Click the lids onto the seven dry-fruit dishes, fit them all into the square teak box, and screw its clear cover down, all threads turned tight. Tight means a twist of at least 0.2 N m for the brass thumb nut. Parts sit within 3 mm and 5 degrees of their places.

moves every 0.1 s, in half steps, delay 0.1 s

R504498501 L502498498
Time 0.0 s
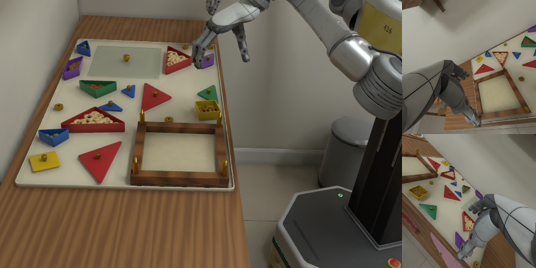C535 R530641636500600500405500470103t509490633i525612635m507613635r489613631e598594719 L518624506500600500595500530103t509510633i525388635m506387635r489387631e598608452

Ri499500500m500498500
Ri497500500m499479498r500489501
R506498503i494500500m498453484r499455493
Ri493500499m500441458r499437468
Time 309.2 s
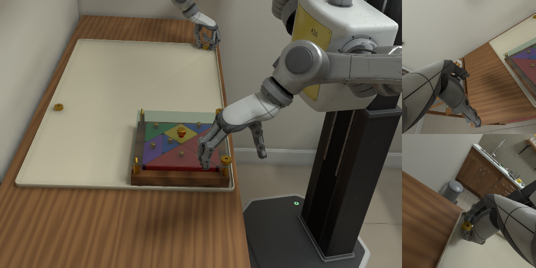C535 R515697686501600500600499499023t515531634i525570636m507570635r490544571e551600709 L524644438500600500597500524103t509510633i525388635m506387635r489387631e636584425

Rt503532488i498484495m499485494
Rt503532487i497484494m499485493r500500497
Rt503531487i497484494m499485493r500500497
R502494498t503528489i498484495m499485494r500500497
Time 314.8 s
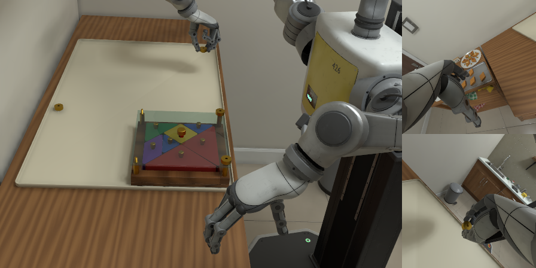C535 R509669617501600501594499534019t516533634i526568635m507568635r488547560e548597654 L527644385500600500597500524103t509510633i525388635m506387635r489387631e639584373

R473498441498462502500t499513496
R473498441498462502500t499513496
R474498439500462502500t499514496i499493498m500493497
R471498441500464500500t499515496e434494457
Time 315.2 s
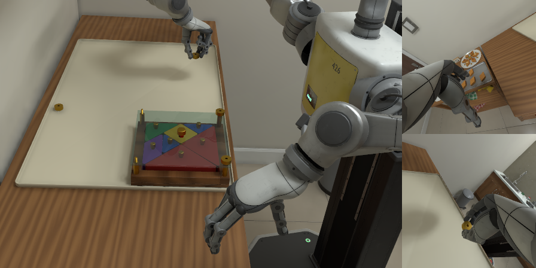C535 R503669604500600500580500559019t516533634i526568635m507568635r488547560e534597648 L527644385500600500597500524103t509510633i525388635m506387635r489387631e639584373

R471498441500464500500t499515495
R473498441500462502500t499515496
R473498441500462502500t499515496e446488449
R473498441500462502500t499515496e449472441
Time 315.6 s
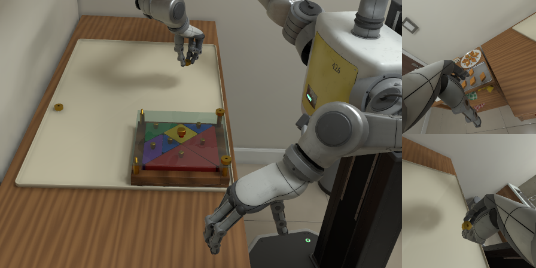C535 R496669591500600501560499580019t516533634i526568635m507568635r488547560e521597638 L527644385500600500597500524103t509510633i525388635m506387635r489387631e639583373

R473498441500462502500t499515496e454464436
R473498441500462500500t499514496e458460434
R471496441500462500500t499514496e462466435
R471496441500462502500t499513496i499494498m499494498e466468434
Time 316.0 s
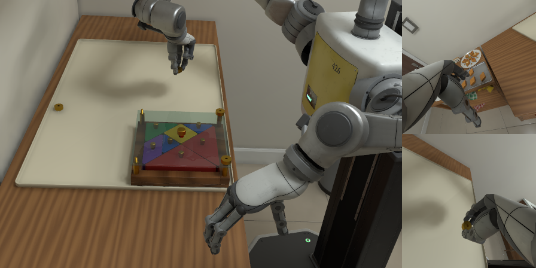C535 R490669578499600501535499594019t516533634i526568635m507568635r488547560e510589624 L527644385500600500597500524103t509510633i525388635m506387635r489387631e639584373

R473498443500462502500t499513496e470476438
R473498443500462502500t499512496e472486447
R473498441498462502500t499512496e474492447
R473498441498462500500t499513496
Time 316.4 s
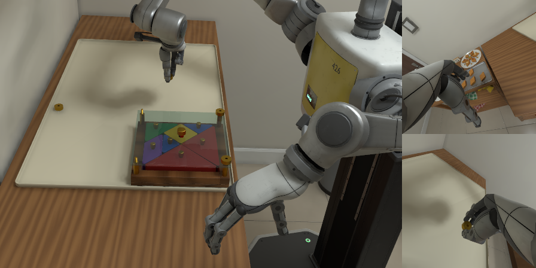C535 R483669564499600501506499600019t516533634i526568635m507569635r488547560e503584611 L527644385500600500597500524103t509510633i525388635m506387635r489387631e639584373

R473498443500462500500t499515495i499493498m500492497
R473500443500462502500t499518495i498492498m500491497
R473500443500464502500t499518494
R473500443500464502500t499518494i498491497
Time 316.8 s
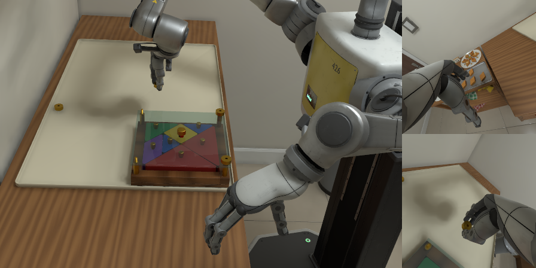C535 R477669551499600501477499597018t516533634i526568635m507568635r488547560e499583600 L527644385500600500597500524103t509510633i525388635m506387635r489387631e639583373

R471502443500462502500t499517495i499491497
R474504449500464502500t499516495i499492497m500492496
R479504458498470502500t499515496
R486508471498480502500t499515496i499493498
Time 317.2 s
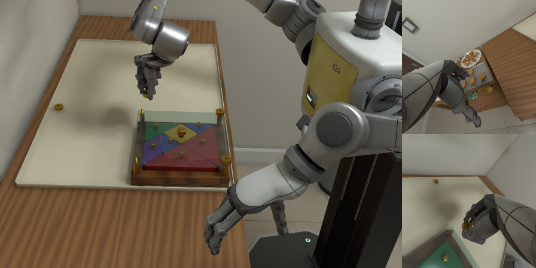C535 R470669538498600501451498587018t516533634i526568635m507568635r488547560e495583591 L527644385500600500597500524103t509510633i525388635m506387635r489387631e639583373

R492512485500488502500t499516495m499492497
R497508493t499517494
R500502500t499517494
R502500502498500500500t499516495
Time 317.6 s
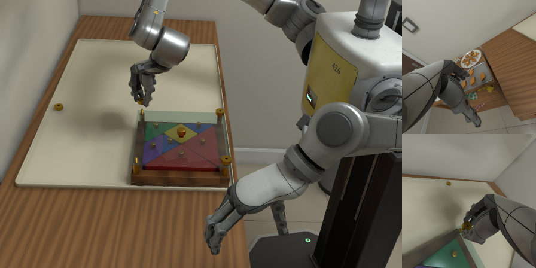C535 R468672533497600501442498581018t516533634i526568635m507568635r488547560e494584588 L527644385500600500597500524103t509510633i525388635m506387635r489387631e639583373

Rt499516495i498492498
Rt499518495m500491497
Rt499518494i498491497
Rt499518494
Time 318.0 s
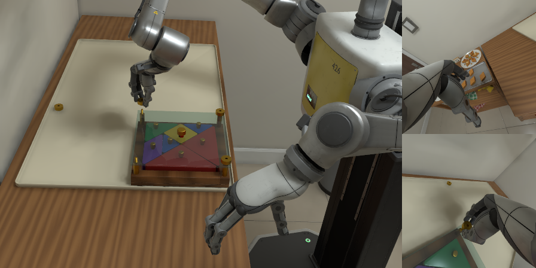C535 R468672533498600500442498581018t516533634i525568635m507568635r488547560e494584588 L527644385500600500597500524103t509510633i525388635m506387635r489387631e639583373

R501498504t499516495i499492497
Rt499516496i499493498m500492497
Rt498515496
Rt498515495
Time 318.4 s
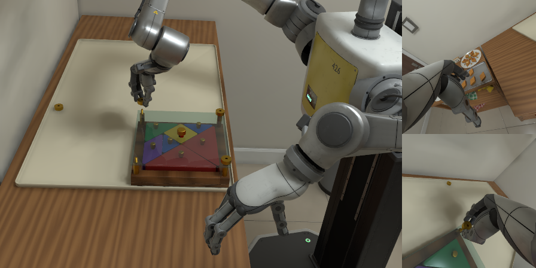C535 R468672533498600500442498581018t516533634i525568635m507568635r488547560e494584589 L527644385500600500597500524103t509510633i525388635m506387635r489387631e639583373

Rt498515495m499493497
R502500502t498513496i499494498
R501506504t498512496m499494497
R501514506t498513496m500493497
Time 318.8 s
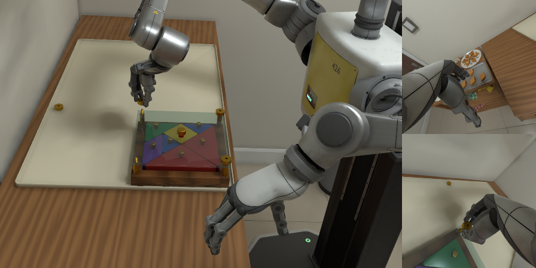C535 R468672533498600500442498581019t516533634i525568635m507568635r488547560e494585588 L527644385500600500597500524103t509510633i525388635m506387635r489387631e639583373

R501516506t498515495
R501514504t499518495i499493498m500492497
R502512502t499519494i499492498m500491497
R502508502t499519494
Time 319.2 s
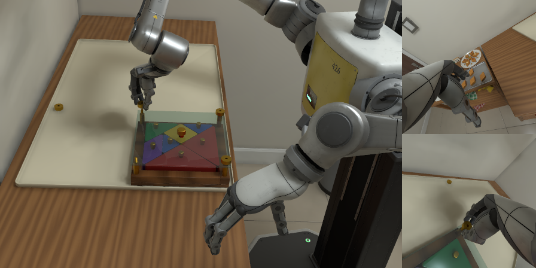C535 R468675534498600500442498581018t516533634i525568635m507568635r488547560e493586588 L527644385500600500597500524103t509510633i525388635m506387635r489387631e639583373

R501506504t499518494
R501506504t499517494m499491496
R502508502t498516495i498493498
R502506502t498515496m499492497e499500492
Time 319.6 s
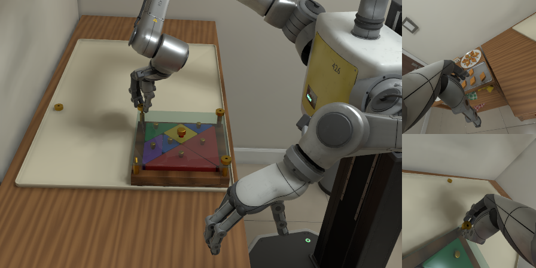C535 R468677534498600500442498581018t516533634i526568635m508569635r488547560e493588588 L527644385500600500597500524103t509510633i525388635m506387635r489387631e639583373

R502502502t498515496i499493498
Rt498516495
Rt498515495
Rt498514496i499494498
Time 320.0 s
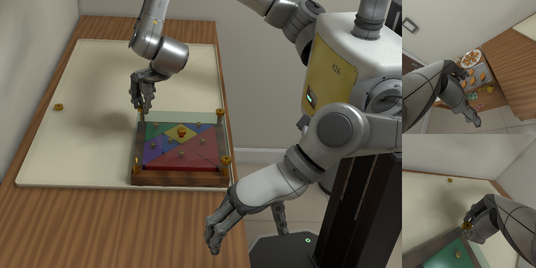C535 R468678534498600500442498581018t516533634i526568635m507568635r488547560e493587587 L527644385500600500597500524103t509510633i525388635m506387635r489387631e639584373

Rt498514496m500493497
R502500502500500498500t498514496
R502500502501506496500t498514496
R502500502500528498500t498514495
R502500502500552500500t498515495
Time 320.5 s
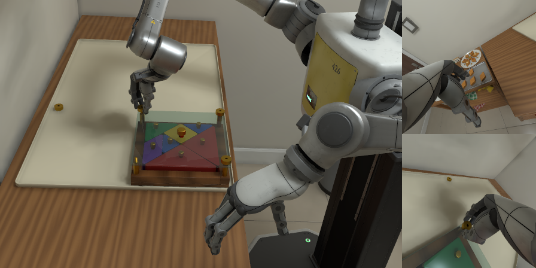C535 R468678534499600501446499584019t516533634i526567635m507568635r488547560e493588587 L527644385500600500597500524103t509510633i525388635m506387635r489387631e639584373

R502500502500576500500t498516495m499492497
R502500502500592500500t499518495i498492498m499491497e485524465
R502500502500596500500t499519494m499490496e489512466
R504500503498598500500t499520494
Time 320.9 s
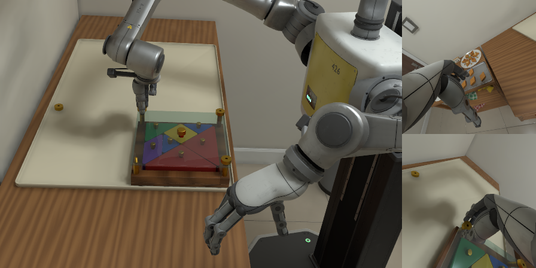C535 R467678534500600501503499600018t516533634i526568635m507568635r488547560e490592581 L527644385500600500597500524103t509510633i525388635m506387635r489387631e639584373

R504500503498598500500t499519494
R503500505498598500500t499518495m500491497e492534511
R504500503500598500500t499517495i499493498m500492497
R504500503498598500500t498516495i499494498m500493497
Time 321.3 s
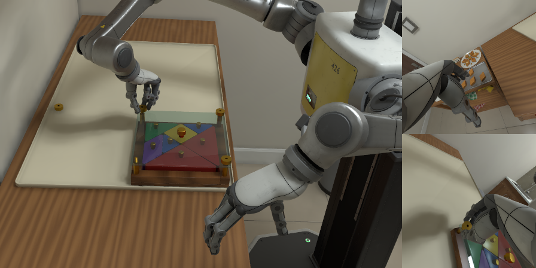C535 R467678534500600501570499571018t516533634i525567635m507568635r488547560e488597581 L527644385500600500597500524103t509510633i525388635m506387635r489387631e640583373

R504500503498600500500t498515495i499495498
R504500503498598500500t498514496i499496499m499494498e509518556
R504500503498598500500t498514496m499495498
R504500501498598500500t499517495i499496499m499494498
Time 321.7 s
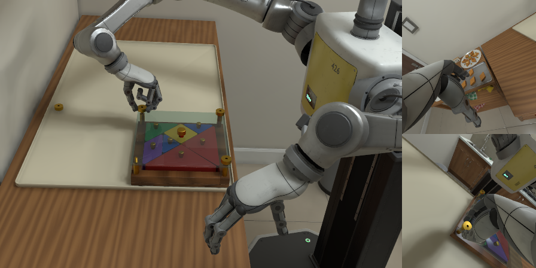C535 R467678534501600501600499505019t516532634i526567635m507568635r488547560e489602591 L527644385500600500597500524103t509510633i525388635m506387635r489387631e640583373

R504500501498600502500t499518495i499495499
R504500503498600502500t499517495
R504500503498598502500t499517495
R504500501498598502500t499516496
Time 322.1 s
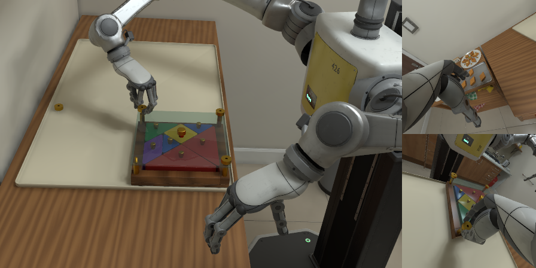C535 R467678535501600501576500435018t516532634i526566635m507568635r488547560e495602608 L527644385500600500597500524103t509510633i525388635m506387635r489387631e640583373

R504500501498600502500t498515496i499496499
R504500501498600502500t498514496i499497499m500495498
R504502501498598502500t498513496
R504502501498594502500t498512497m500496499
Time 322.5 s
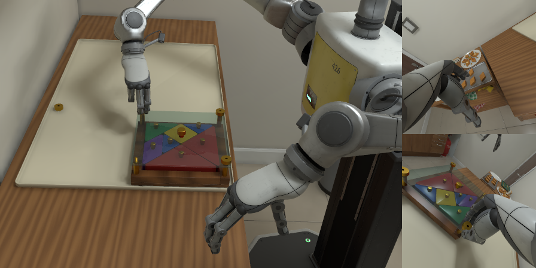C535 R467678534501600500511500401019t516532634i525567635m507568635r488547560e506598623 L527644385500600500597500524103t509510633i525388635m506387635r489387631e639584373

R504500501497580504500t498512497i499497499
R504500501499560504500t499509498i500498499m500497499
R502500498500532502500t500503500i500499500m500499500
R502498500t500499500i500500501m500500499
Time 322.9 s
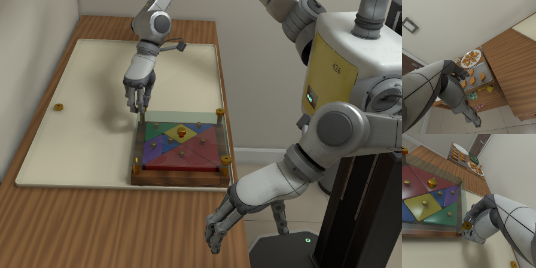C535 R468678534500600499459499409019t515532634i525567635m507568635r488547560e512585624 L527644385500600500597500524103t509510633i525388635m506387635r489387631e639584373

Ri500501501m500501500
Rt500500499i500501500
Rt500499500i500501499m500501500
Rt500497500i500504499m500504500
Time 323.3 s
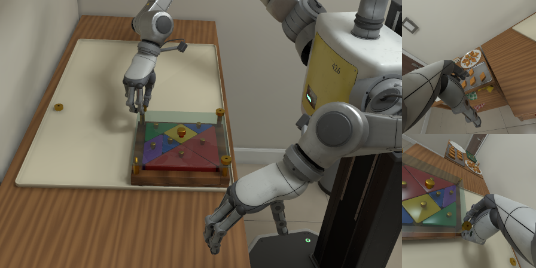C535 R467678534500600499457499410022t515530634i526568636m507569635r488547560e512583623 L527644385500600500597500524103t509510633i525388635m506387635r489387631e639584373

Rt499493500i500508500m500508500r500498504
Rt499495500i500507500m500506500r501497507
Rt500498500r501497507
R502494500r500499506
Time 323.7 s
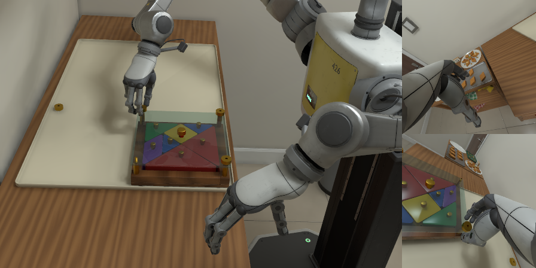C535 R467678534500600499458499409035t514525634i526576635m507576635r489544565e512583623 L527644385500600500597500524103t509510633i525388635m506387635r489387631e639584373

R502482500r500499504
R504472501500494500500r500500503
R504478501500472500500r500500502
R502492502500444500500e485560520
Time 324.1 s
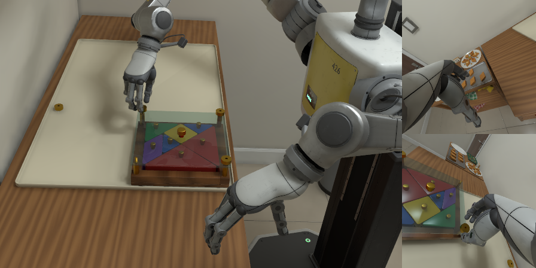C535 R468674534500600499462499408034t514525634i526576635m507576635r489543570e513583624 L527644385500600500597500524103t509510633i525388635m506387635r489387631e639584373

R499500504500418500500
R500500502500402500500
R500500500498396500500
R502500498498394498500
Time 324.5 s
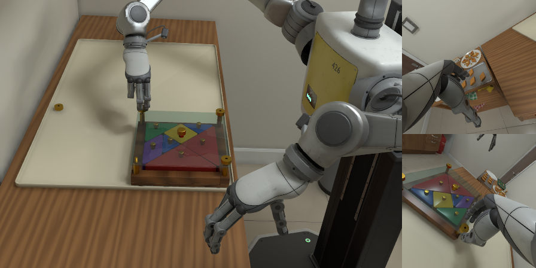C535 R467674535500600500525500403034t514525634i526576635m507576635r489544571e508596625 L527644385500600500597500524103t509510633i525388635m506387635r489387631e639583373

R502500498500394498500e441524417
R502500498502394500500
R502498498502394500500
R502498500504394501500
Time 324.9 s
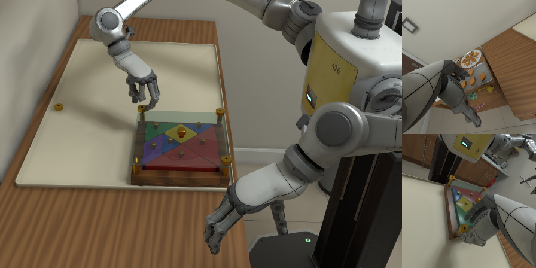C535 R468674534501600498587498451034t514525634i526576635m507576635r489544571e496602610 L527644385500600500597500524103t509510633i525388635m506387635r489387631e639583373

R502498500504394503500e467494405
R502500500504394503500
R502498500504394501500
R500498500504394501500
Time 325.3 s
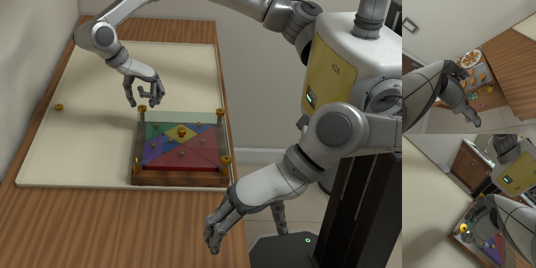C535 R468674534501600499596499528034t514525634i526576635m507576635r489544571e489602592 L527644385500600500597500524103t509510633i525388635m506387635r489387631e640584373

R500498500502394502500e500456439
R502500502502394502500e507442446
R502498502503394505500
R499496504501394504500
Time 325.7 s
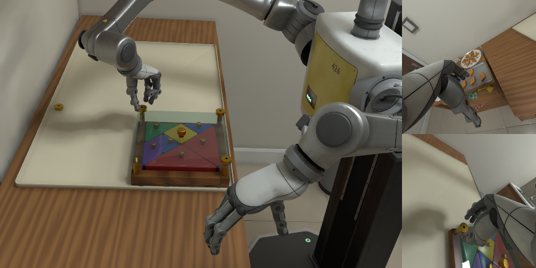C535 R468675534502600500547499588034t514525634i526576635m507576635r489544571e489594581 L527644385500600500597500524103t509510633i525388635m506387635r489387631e640583373

R499498504502394502500
R499498504502394502500e516464513
R500498502500394502500
R502496502500394502500
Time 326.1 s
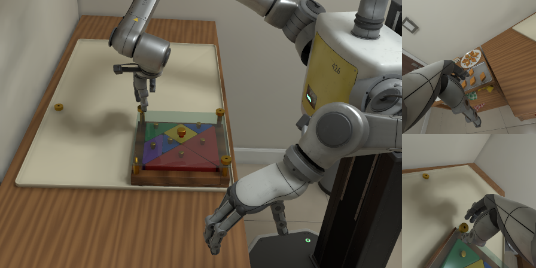C535 R468675534500600501469499595034t514525634i526576635m507576635r489544571e492586582 L527644385500600500597500524103t509510633i525388635m506387635r489387631e639583373

R502498502500394502500
R502498502500394502500
R502498502498394500500
R502498502498394500500
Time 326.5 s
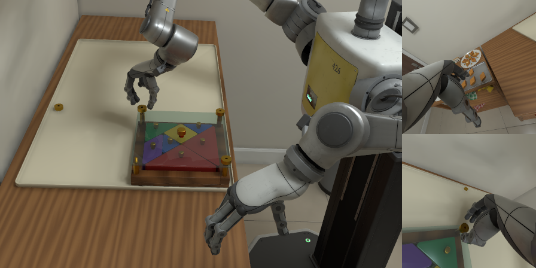C535 R468675534500600501410499543034t514525634i526576635m507576635r489544571e497581595 L527644385500600500597500524103t509510633i525388635m506387635r489387631e639583373

R501498504498394502500
R501498504498398502500e550512593
R502498502496414499500
R502500502496436499500t500502500i500498500m500499500
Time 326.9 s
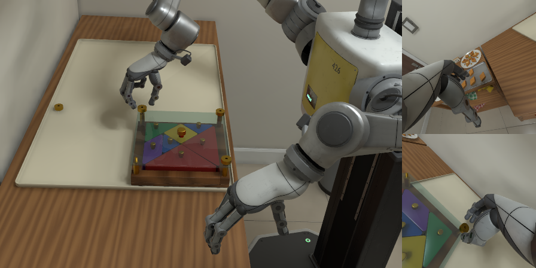C535 R468675534499600501405500468034t514525634i526576635m507576635r489544571e507583616 L527644385500600500597500524103t509510633i525388635m506387635r489387631e639583373

R500514502496466499500t501505500i500495500m500495500
R500524502m500496500
R502516500498498500500t501505500i500495500m500496500
R502504500t501504500i500495500m500496500
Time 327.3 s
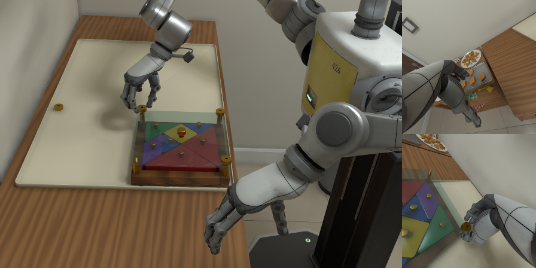C535 R468678534500600500415500448026t515530634i526572635m507572635r489544571e510586622 L527644385500600500597500524103t509510633i525388635m506387635r489387631e639583373

Rt500499500m500496500
Rt500501500i499500500m500501500
Rt501510498i499496499m499498499r500500499
R502500500500506500500t502520494i499491497m499493497r500500497
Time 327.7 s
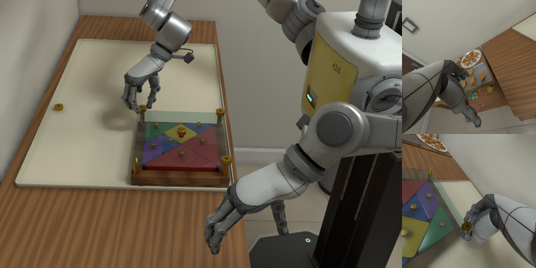C535 R468678534499600500415499448023t515530634i525569635m507570635r489544571e510586622 L527644385500600500597500524103t509510633i525388635m506387635r489387631e639583373

R502500502500530500500t503529489i499487495m499488495
R502498500500558500500t502526490m500490496r500500497e474492459
R500498500500584500500t502525491i498487496m500489496r500500497
R500498500502600502500t502524492r500500497e448492408
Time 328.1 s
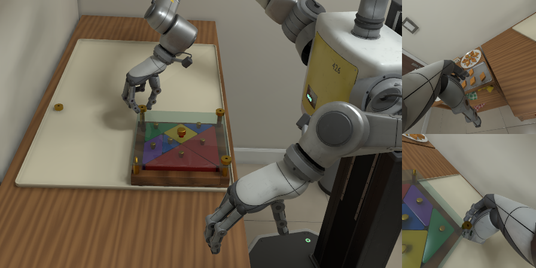C535 R468678534500600499403500476017t516534634i526567635m507569634r489544568e507585618 L527644385500600500597500524103t509510633i525388635m506387635r489387631e639584373

R500498500502606502500t502523492r500500497
R500498500502608500500t502522493i497489497m499491497r500501497e451504393
R500498502502608500500t501519494i498491497m499492497r500501497
R502498502502608500500t501517495i498492498m500494498r500501497
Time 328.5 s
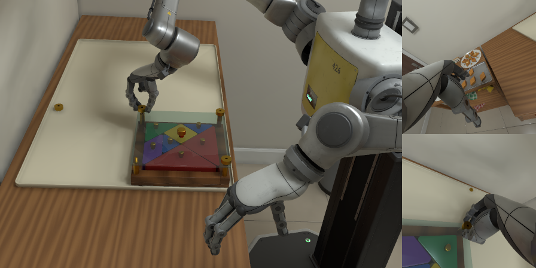C535 R468678534499600499415500552018t516533634i526567635m507568634r489544564e497585599 L527644385500600500597500524103t509510633i525388635m506387635r489387631e639583373

R502500502502608500500t501515496i499494498m500495498e471526428
R502500502502608498500t501513496m500496498r500501498
R504500503502608498500t501512497i499494498m500496499
R504500503500608500500t501511497i499494498r500502499e488520464
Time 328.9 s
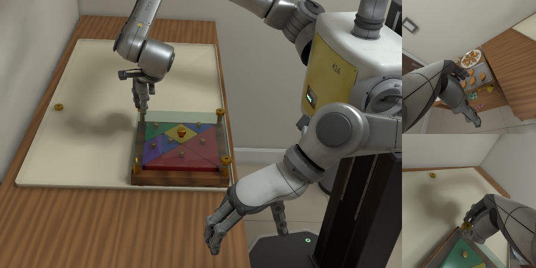C535 R467678534500600501480499598019t516533634i526568635m507569635r489545561e491590584 L527644385500600500597500524103t509510633i525388635m506387635r489387631e639583373

R503500505500606500500t501512497
R504498503500606500500t501512496i498493498e490528496
R504500503500606500500t501512496
R504500503498606500500t501512497i498494498
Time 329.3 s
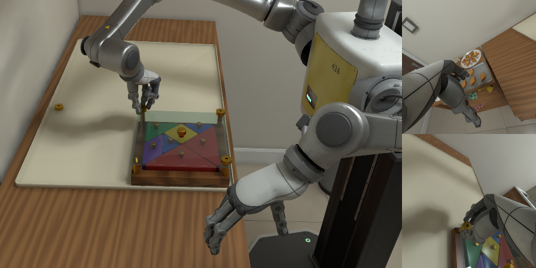C535 R467678534500600501558499582019t516533634i526568635m507569635r489547560e488595580 L527644385500600500597500524103t509510633i525388635m506387635r489387631e640583373

R504500503498606500500t501513497i499493498m499495498
R504500503498606500500t501516495i499492497m499494497e506522552
R504500501498606502500t502517495
R504498501498606502500t501517495m500495498e519524582
